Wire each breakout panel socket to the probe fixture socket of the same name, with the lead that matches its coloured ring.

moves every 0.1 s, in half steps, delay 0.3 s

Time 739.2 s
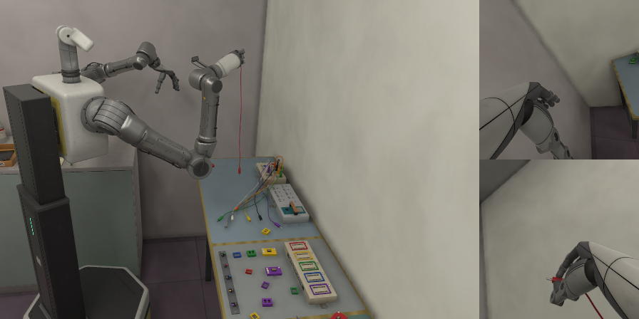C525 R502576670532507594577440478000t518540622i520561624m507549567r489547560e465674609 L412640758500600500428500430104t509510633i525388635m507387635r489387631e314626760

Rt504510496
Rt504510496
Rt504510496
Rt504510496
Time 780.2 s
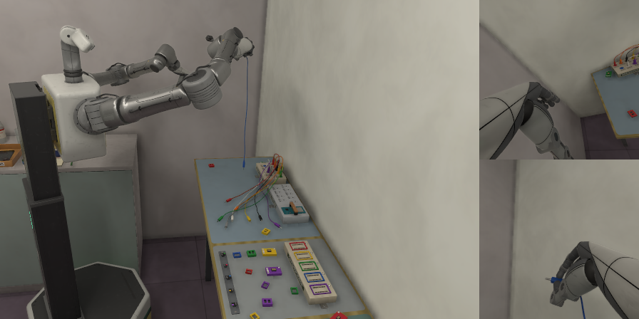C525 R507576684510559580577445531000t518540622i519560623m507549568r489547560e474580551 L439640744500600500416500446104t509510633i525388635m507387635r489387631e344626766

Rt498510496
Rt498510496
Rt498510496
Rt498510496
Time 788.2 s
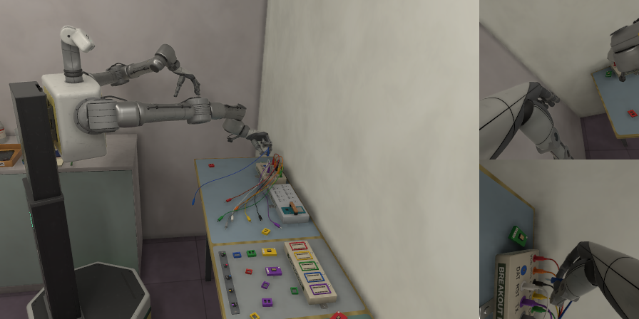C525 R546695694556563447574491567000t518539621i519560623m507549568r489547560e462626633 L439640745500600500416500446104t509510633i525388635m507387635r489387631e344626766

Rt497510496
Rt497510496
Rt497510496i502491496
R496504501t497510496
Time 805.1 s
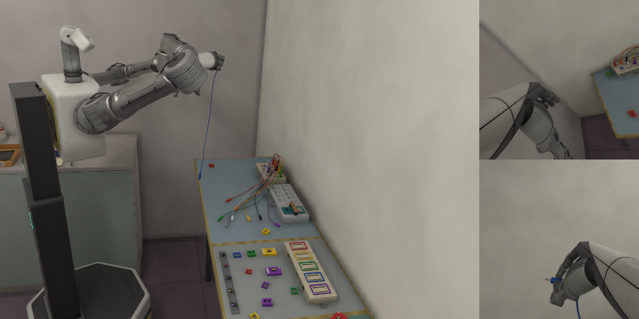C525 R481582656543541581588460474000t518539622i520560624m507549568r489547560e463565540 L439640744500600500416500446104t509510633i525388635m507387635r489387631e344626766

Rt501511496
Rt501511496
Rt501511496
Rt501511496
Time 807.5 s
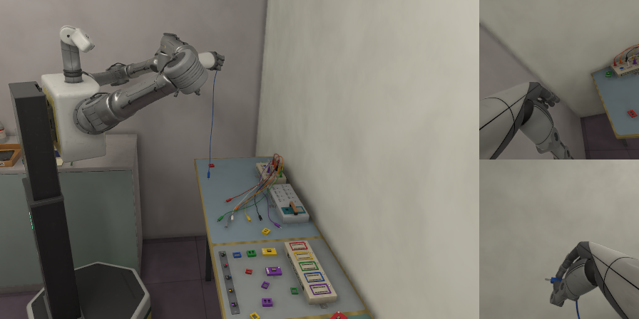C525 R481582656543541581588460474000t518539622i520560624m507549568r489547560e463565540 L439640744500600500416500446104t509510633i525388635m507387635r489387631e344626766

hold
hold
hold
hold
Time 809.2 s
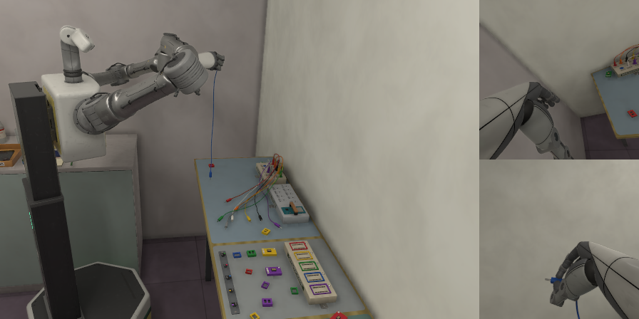C525 R483584656543542580588459475000t518539622i520560624m507549568r489547560e463565541 L439640744500600500416500446104t509510633i525388635m507387635r489387631e344626766

R536578513474496493500t502513495
R527580512470494491500t502515494i502486492e517516522
R520582512465492492500t502517493i501483490
R514584512464492490500t502519491i500481488
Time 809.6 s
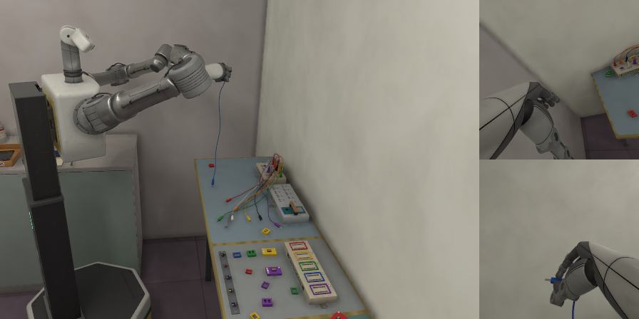C525 R491597659542551575587453483000t518540622i521560624m507549568r489547560e466569542 L439640744500600500416500446104t509510633i525388635m507387635r489387631e344626766

R513582513463494489500t503521490i499480487
R511582514461494490500t504523489i502478485
R514580517460492491500t503521490i503480487e515506552
R517576522459492490500t503518492i503483490
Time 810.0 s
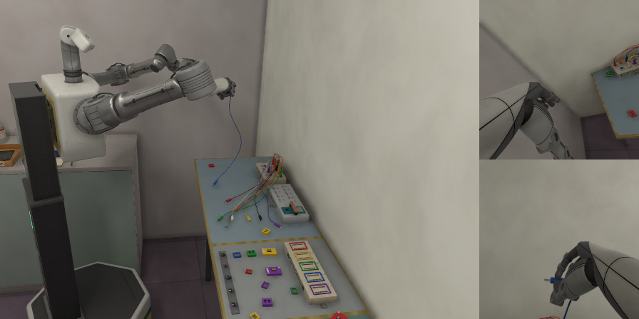C525 R495617661543566562583445501000t518540622i521560624m507549568r489547560e469573547 L439640744500600500416500446104t509510633i525388635m507387635r489387631e344626766

R521570527459492490500t503521491i504481489
R526568530459492490500t503523490i504479487
R532566534459492490500t504524489i505478486
R535564538459492490500t504524489
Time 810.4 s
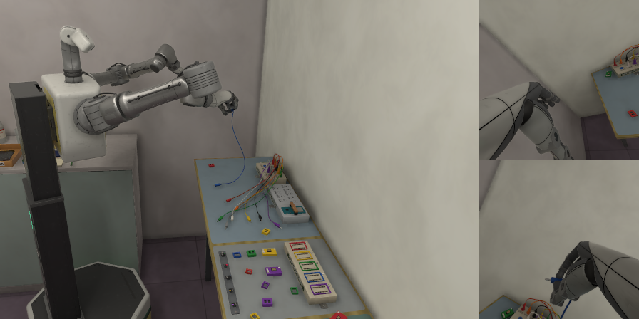C525 R500635665545579542578442523000t518540622i520560624m507549568r489547560e473574558 L439640744500600500416500446104t509510633i525388635m507387635r489387631e344626766

R538558541459492490500t504524489i505478486
R542554543459492490500t504524489
R544552546460490488500t504524489
R546554548460490488500t504524488
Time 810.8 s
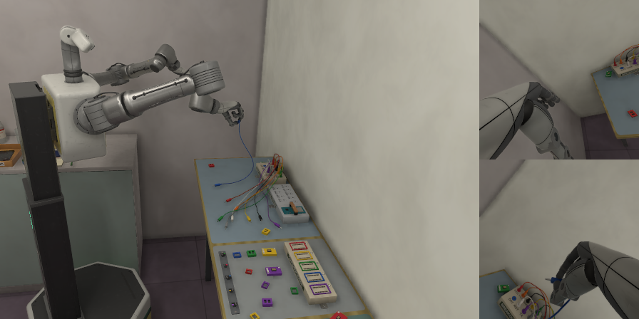C525 R508650672550585518572448546000t518540622i519560624m507549568r489547560e476577573 L439640744500600500416500446104t509510633i525388635m507387635r489387631e344626766

R547554547461492490500t504524488
R547554547461492490500t504524489
R549556545463492489500t504524489
R549560543466492489500t504524489
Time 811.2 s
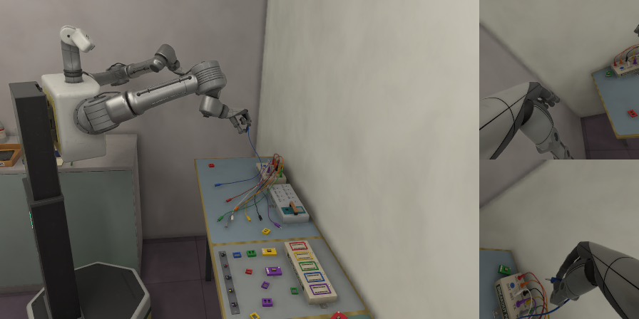C525 R520664683557582492564462567000t518540622i519560624m507549568r489547560e475582597 L439640744500600500416500446104t509510633i525388635m507387635r489387631e344626766

R550564540470492491500t504524488
R551568536471494492500t504524488
R551572529474494493500t504524489
R546578520479494493500t503524489
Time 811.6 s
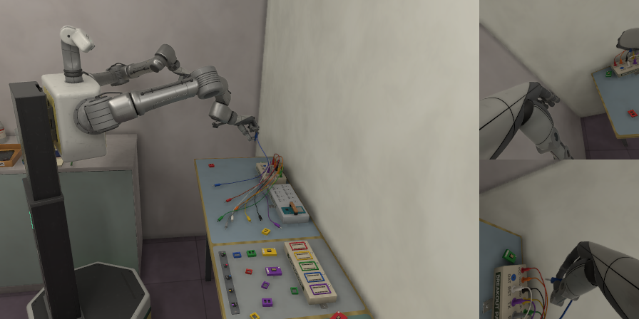C525 R531678692564573474557478579000t518540622i519560624m507549568r489547560e472594615 L439640745500600500416500446104t509510633i525388635m507387635r489387631e344626766

R537578511486496496500t503524489
R527574504492496496500t503524488
R516558500t503524488
R506540498t503524489
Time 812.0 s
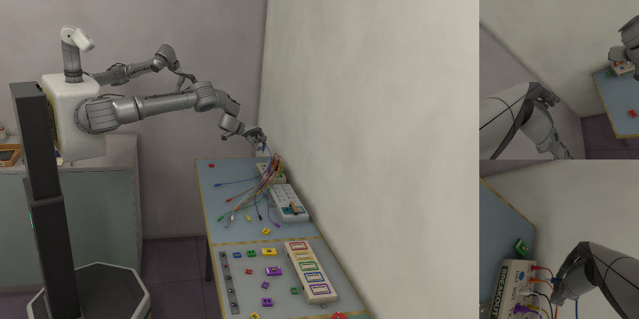C525 R542695697567564464554491584000t518540622i519560624m507549568r489547560e467612627 L439640745500600500416500446104t509510633i525388635m507387635r489387631e344626766

R499524496t503524489
R498516497t503519491i504482489m500500499r500500499
Rt502513495i503487493
R499500496t502511496i502489495
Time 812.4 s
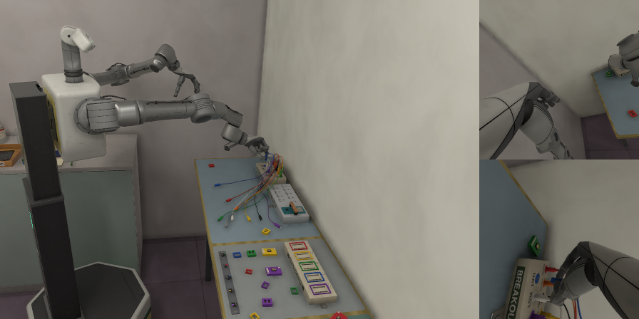C525 R544705698568563463553491584000t518540622i519560624m507549568r489547560e465622630 L439640744500600500416500446104t509510633i525388635m507387635r489387631e344626766

hold
hold
hold
hold
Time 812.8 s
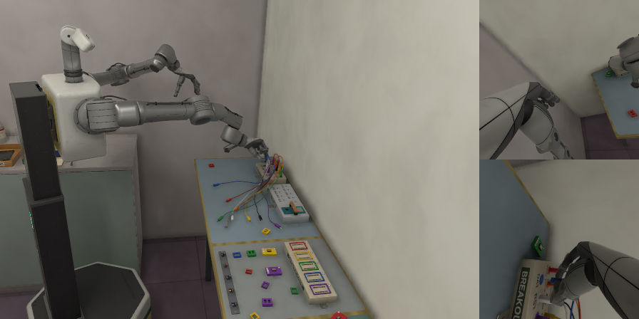C525 R544706698568563464553491584000t518540622i520560624m507549567r489547559e465624631 L439640745500600500416500446104t509510633i525388635m507387635r489387631e344626766

R498498494
hold
R499496496
R499496496
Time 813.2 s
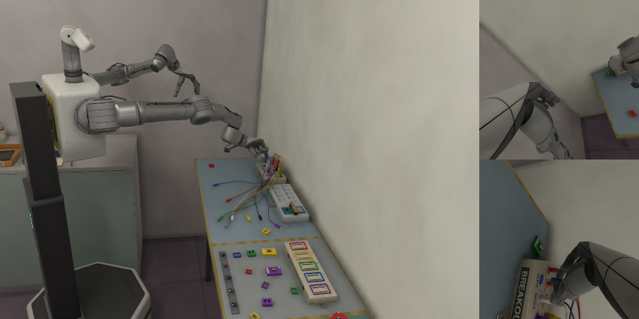C525 R544706698568563464553491584000t518540622i519560624m507549567r489547559e465623630 L439640745500600500416500446104t509510633i525388635m507387635r489387631e344626766

hold
hold
hold
R496502495499492498500
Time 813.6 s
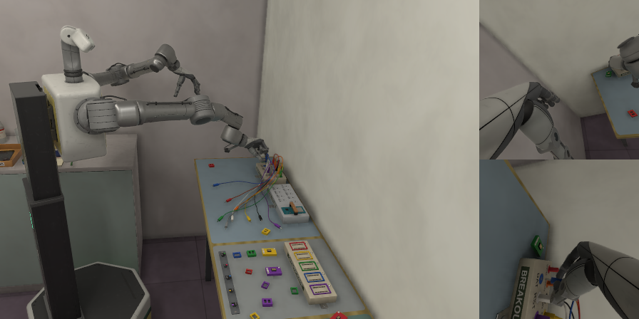C525 R544706698568563464553491584000t518540622i519560624m507549567r489547559e465623630 L439640745500600500416500446104t509510633i525388635m507387635r489387631e344626766

R496506495498486497500
R496506495498490497500
R498506497
R496506498
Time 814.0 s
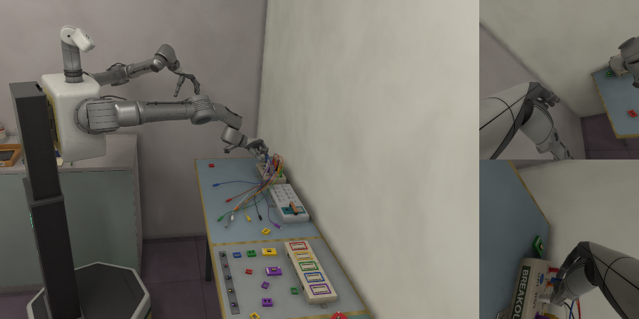C525 R544706698570562466549491586000t518540622i519560624m507549567r489547559e465623630 L439640745500600500416500446104t509510633i525388635m507387635r489387631e344626766

R498506497
R499506496
R499506496
hold
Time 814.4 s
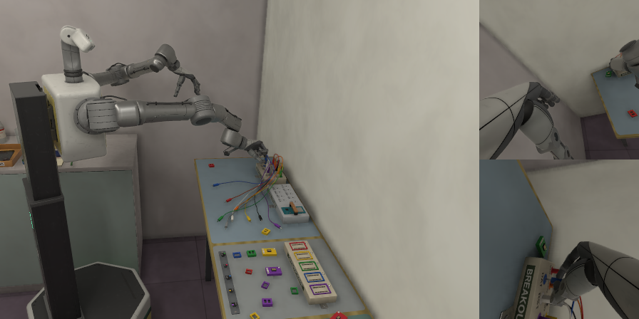C525 R544708698572561468547492588000t518540622i519560624m507549567r489547559e465623629 L439640745500600500416500446104t509510633i525388635m507387635r489387631e344626766

Rt502513494i503486492m500500501r500500501
Rt502516493i504484490
Rt502518492i503482489
Rt502522490i504480487
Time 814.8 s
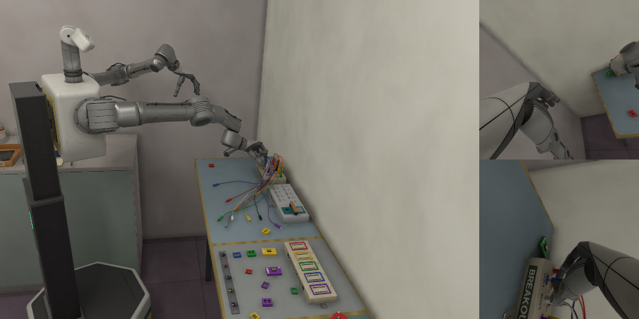C525 R544709698572561468547492588000t518540622i519560624m507549567r489547560e465625630 L439640744500600500416500446104t509510633i525388635m507387635r489387631e344626766

R499506496t503524489i505478485
R501512494503500500500t503523489
R502514493506500498500t503523489
R504516492506500498500t503524489
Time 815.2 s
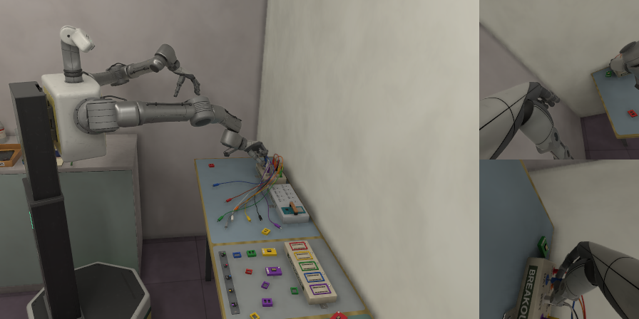C525 R544709698572561468547491588000t518540622i520560624m507549568r489547560e465625630 L439640745500600500416500446104t509510633i525388635m507387635r489387631e344626766

R502522493t503524490
R501526494t503524490i505478486
R503522495t503524490
Rt503524490
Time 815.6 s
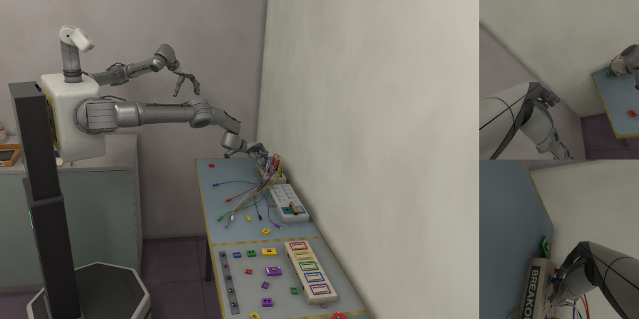C525 R545711698573561470547488588000t518540622i519560623m507549568r489547560e465627630 L439640744500600500416500446104t509510633i525388635m507387635r489387631e344626766

Rt503524490
Rt503524490
Rt503524490
Rt503524490
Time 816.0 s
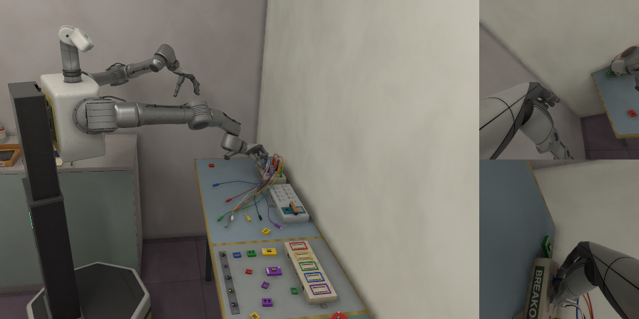C525 R545713698573562470547488588000t518539622i519559623m507549568r489547560e464629630 L439640744500600500416500446104t509510633i525388635m507387635r489387631e344626766

Rt503524490
R501514494t503524490
R501516494t503524489
Rt503524489
Rt503524489
R496506495497500502500t503524490
R493498498494500502500t503524490i505479487
R493494498494500502500t503524490
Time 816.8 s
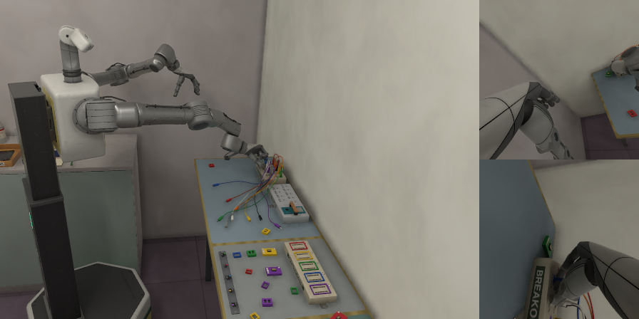C525 R545713697573562470547488588000t518539621i519559623m507549568r489547560e464629630 L439640744500600500416500446104t509510633i525388635m507387635r489387631e344626766

R493492498t503524489
Rt503524489
Rt502521490i504480488
Rt503524489i505478486
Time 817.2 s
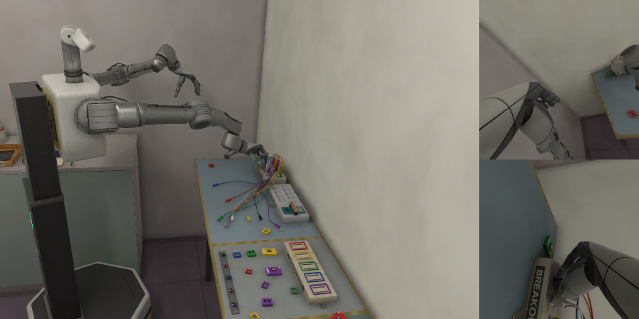C525 R544713698572562467547492588000t518540622i519560623m507549568r489547560e464628630 L440640745500600500416500446104t509510633i525388635m507387635r489387631e344626766

Rt503524489
Rt502518492i504483490
R498498497t500506498i501494497
R498500497t500499500i501500500
Ri500501500
R495494497t500500499
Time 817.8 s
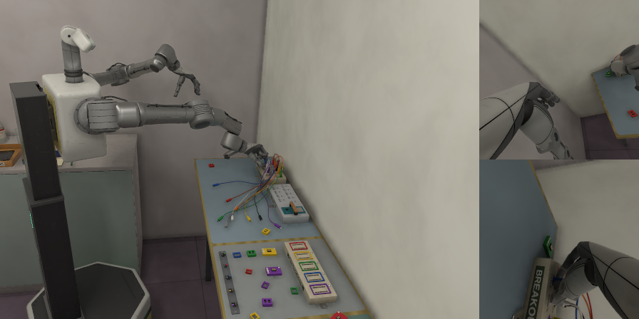C525 R544713698572562467547492588000t518540622i519560623m507549568r489547560e464628630 L439640745500600500416500446104t509510633i525388635m507387635r489387631e344626766

R480468503t500500499i500500499
R462438513503500500500t500497499i500502499
R448416518508502504500t499496500i499504499m500500501r500499501
R447404514513502510500t499498500i499504500m500499506r500498505
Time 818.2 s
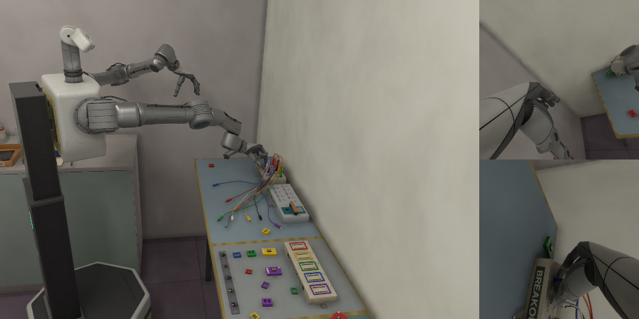C525 R544712698572562467547492588002t518538622i519562624m507549568r489547560e464628631 L439640745500600500416500446104t509510633i525388635m507387635r489387631e344626766

R471400482520504515500m500498508r500497507
R501404446526506517500t500498501i500503501m500498508r500498507
R525420416532506521500m500499506r500499505
R539436401533504522500t500498500m500500502r500500503
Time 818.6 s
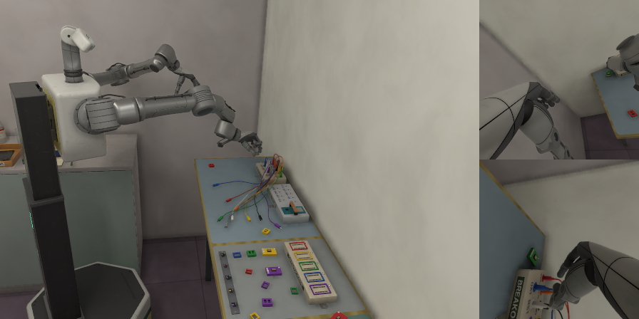C525 R534696702570566471547488587006t517535622i519565623m507549570r489546562e467611628 L439640745500600500416500446104t509510633i525388635m507387635r489387631e344626766

R535446393534504524500m500500502r500500502
R528452391536506525500
R514456389538506526500
R500460388541506526500
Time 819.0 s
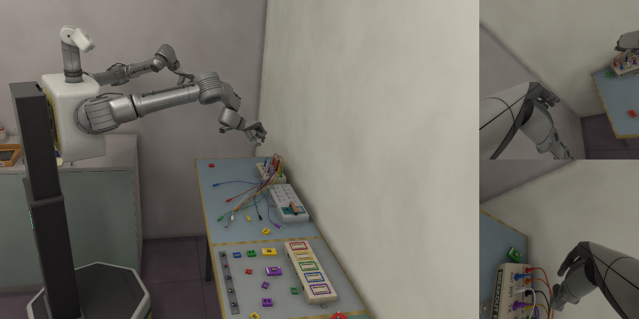C525 R537680688559579485552476582008t517533622i519568624m507547578r489544570e476593605 L439640744500600500416500446104t509510633i525388635m507387635r489387631e344626766

R487466388540506527500
R479470389540506527500
R471472393540506527500
R462474395540506527500
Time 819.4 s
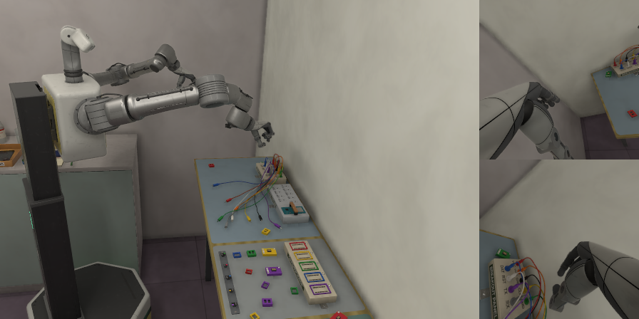C525 R539670663541590511562464570008t517533622i519568624m507546580r489544571e479588563 L439640744500600500416500446104t509510633i525388635m507387635r489387631e344626766

R455476395538506526500
R451478396538504526500
R446480397537504524500
R446480397537504524500
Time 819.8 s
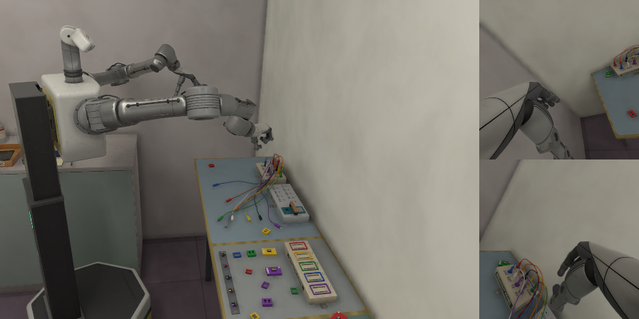C525 R532664641525590536572458555008t517533622i519568624m507546580r489544571e470590533 L439640744500600500416500446104t509510633i525388635m507387635r489387631e344626766

R446482400533504522500
R448482406528504519500
R460486430520502512500
R476494460512500508500
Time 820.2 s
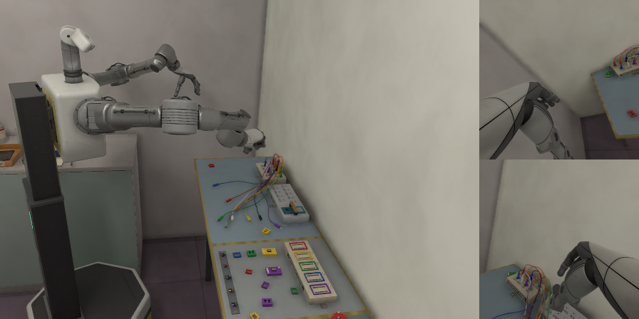C525 R522659623513582556580458543008t517533622i519568624m507546580r489544571e458592514 L439640744500600500416500446104t509510633i525388635m507387635r489387631e344626766

R485500478507500505500
R486498483505500503500
R484498480504500502500e484504482
R483496478504502502500e483506485
